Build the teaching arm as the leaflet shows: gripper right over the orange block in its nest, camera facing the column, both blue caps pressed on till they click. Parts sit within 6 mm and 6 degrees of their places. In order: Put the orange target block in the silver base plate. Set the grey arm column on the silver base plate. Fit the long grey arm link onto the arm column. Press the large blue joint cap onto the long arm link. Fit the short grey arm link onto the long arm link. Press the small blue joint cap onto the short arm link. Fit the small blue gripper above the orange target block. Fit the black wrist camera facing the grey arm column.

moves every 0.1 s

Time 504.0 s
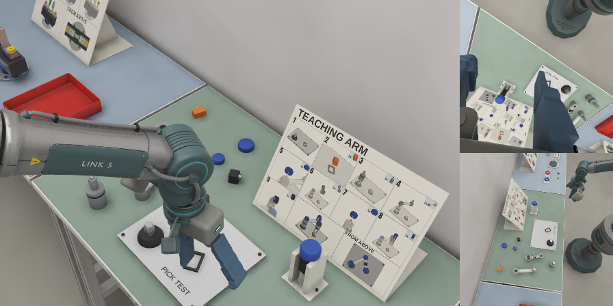C545 R485702386501600500416501555090e405601348

R498499500
B502502499
B509507495
B517513490
R499499502 B526520486
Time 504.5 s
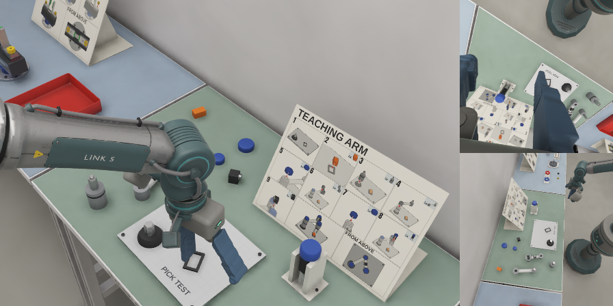C545 R485702390501600500417500556090e405601352

B533526482
B540531477
B545535474
B549538473
B552540472
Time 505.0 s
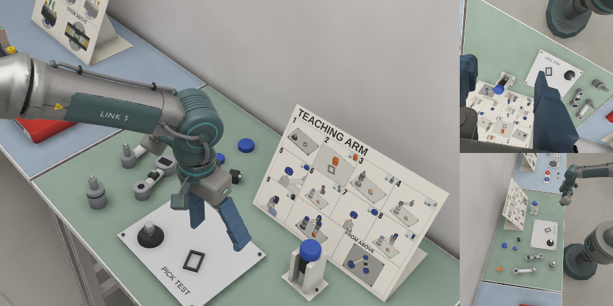C545 R489702409501600500423500564090e406601377

B553540470
B553540470
B551538472
B547536474
B541532477
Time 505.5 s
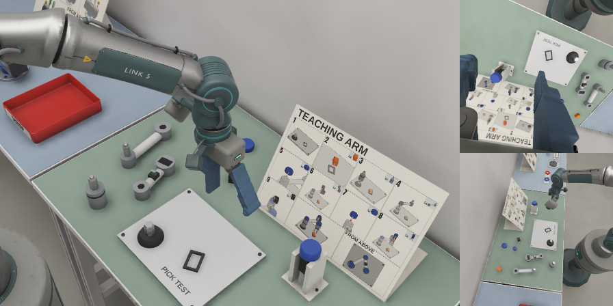C545 R496702430501600500430501572090e409601407

B535528480
B528522484
B520516489
B512509494
hold
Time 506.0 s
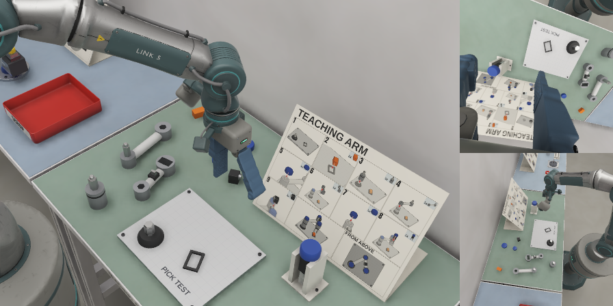C545 R499702439501600500433501575090e412601422

hold
hold
hold
hold
hold
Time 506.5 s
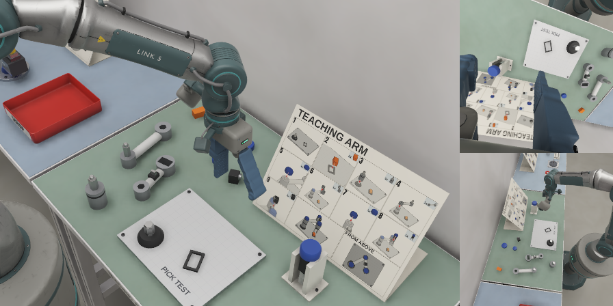C545 R499702438501600500433501575090e412601422

hold
R497499508500500499460
R496500519501501499460
R493501533501502498460
R492503544501502497500
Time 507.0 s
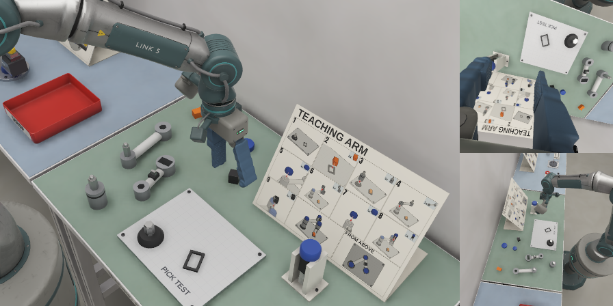C545 R498703449503600501435501576061e412601425

R490503552502503496468
R490503554502503496500
R490503554503503496500
R490504555503503497500
R490503555503503497500
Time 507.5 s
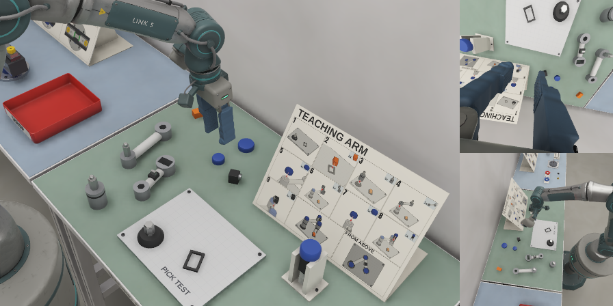C545 R493705479509600503440503580042e411602434

R491503556503503496500
R490503555503502496500
R490503555503502496500
R491503555503503496500
R491503555503503496500
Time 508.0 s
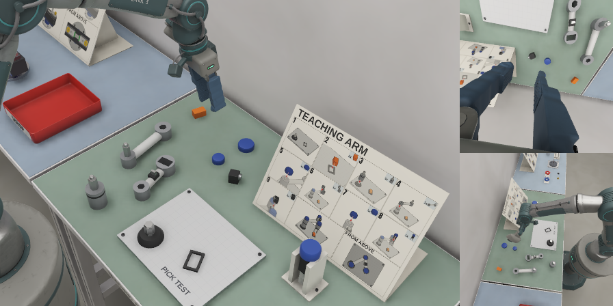C545 R489708509517598506445504583042e412606446

R491504555503503497500
R491503555504503497500
R491503555504503496500
R491503554503502496500
R491503554503502496500
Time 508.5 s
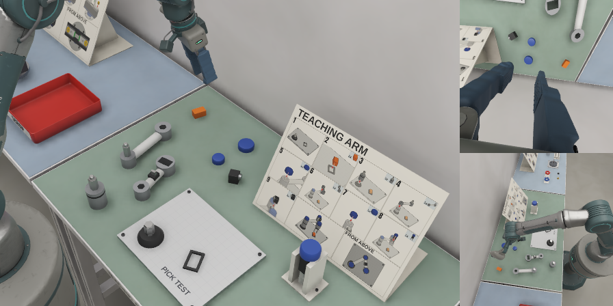C545 R484710540523597509449504586042e413613462

R492503554504503496500
R492503554504503496500
R492503554503502497500
R492503553503502497500
R493503549504502496500
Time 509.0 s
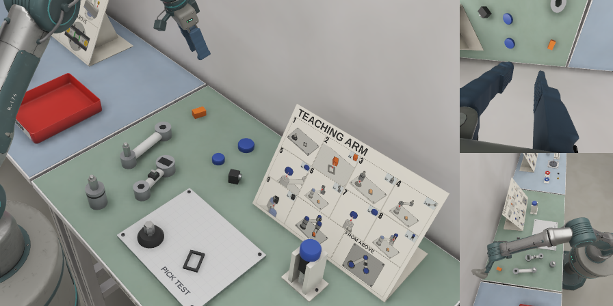C545 R480712570529595512454503589042e414627480

R493502540504502497500
R495501531503502498500
R498500520
R498500512501500499500
R499499504
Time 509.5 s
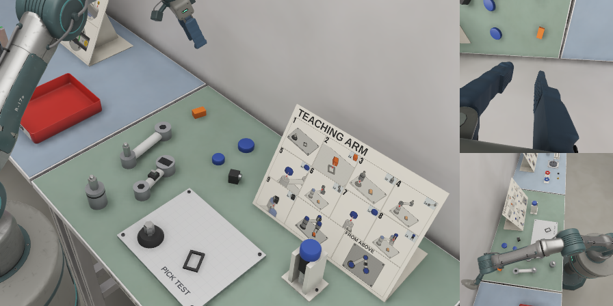C545 R478714584532594514457501590042e413638490

hold
R500498498
hold
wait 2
R500498497
R500497497
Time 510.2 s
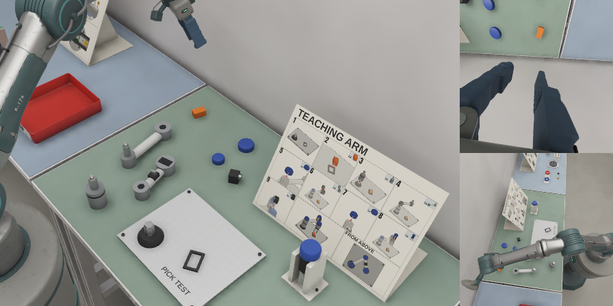C545 R478713584533593515456501590042e413638490

R500497497
hold
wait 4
R500499498
R500503498e501508502
R500508498e501514502
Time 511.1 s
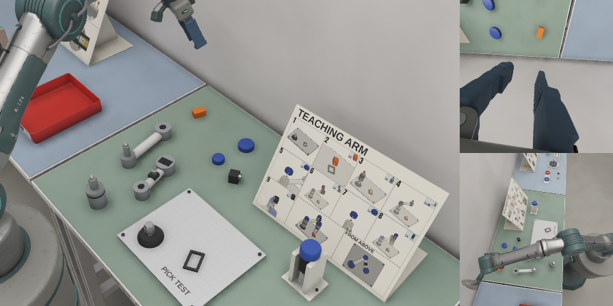C545 R478715583533593515456501590042e413639490

R500514498e501520502
R500517498e501523502
R500521498e501524502
R499522498e501524502
R499521498e501524502
